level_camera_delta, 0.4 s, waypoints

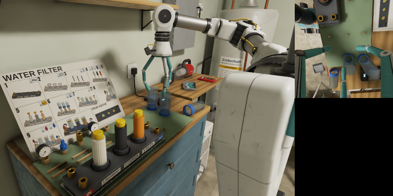R 58 271 763, 0 100 -1, -28 1 96, 79, tips 0 -46 200, 40 23 199, -40 23 199. Base. Camera 433, 1 38 93, 100 -2 0

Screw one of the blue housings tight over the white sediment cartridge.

R536514573501470500501t500500500i500500500m500500500 B500501500
